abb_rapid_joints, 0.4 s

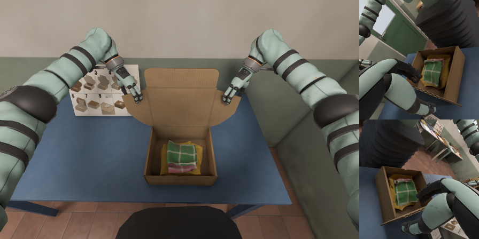R joints 67 44 -43 58 154 -132 -46, 514 -227 309, 0 0 -100, -54 84 0, 54, tips 13 6 105, 18 73 105, 4 72 105. L joints 75 35 -51 46 156 -131 -52, 534 175 308, 0 0 -100, 61 80 0, 54, tips 12 -6 105, 18 -73 105, 4 -73 105. Torso joints 375. Base. Head -2 49. Camera 84 -3 702, 64 -2 -77, -3 -100 0
T_ROB_R: MoveAbsJ [66.8,44.2,-43.2,58.1,154.5,-131.9,-45.7], vmax, fine, tool0;
T_ROB_R: g_MoveTo 53.6;
T_ROB_R: Set_thumb [12.8,6.4,104.7];
T_ROB_R: Set_index [17.7,72.7,105.5];
T_ROB_R: Set_middle [3.6,72.5,105.2];
T_ROB_L: MoveAbsJ [75.0,35.3,-51.2,45.6,155.5,-130.9,-52.0], vmax, fine, tool0;
T_ROB_L: g_MoveTo 54.0;
T_ROB_L: Set_thumb [12.5,-6.0,104.7];
T_ROB_L: Set_index [17.8,-72.8,105.2];
T_ROB_L: Set_middle [3.6,-72.5,105.3];
Set_torso [374.6];
Set_base [0.0,0.0,0.0];
Set_head [-1.7,48.8];

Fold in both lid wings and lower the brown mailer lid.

T_ROB_R: MoveAbsJ [66.5,44.0,-43.0,57.8,153.9,-131.7,-46.1], vmax, fine, tool0;
T_ROB_R: g_MoveTo 54.2;
T_ROB_R: Set_thumb [13.0,5.4,104.7];
T_ROB_R: Set_index [17.0,72.7,105.4];
T_ROB_R: Set_middle [3.7,72.8,105.2];
T_ROB_L: MoveAbsJ [74.7,35.2,-51.1,45.6,154.9,-130.6,-52.5], vmax, fine, tool0;
T_ROB_L: g_MoveTo 54.4;
T_ROB_L: Set_thumb [12.6,-5.7,104.7];
T_ROB_L: Set_index [17.7,-72.5,105.2];
T_ROB_L: Set_middle [3.1,-71.8,105.3];
Set_base [0.0,0.2,0.0];
Set_head [-1.6,48.6];
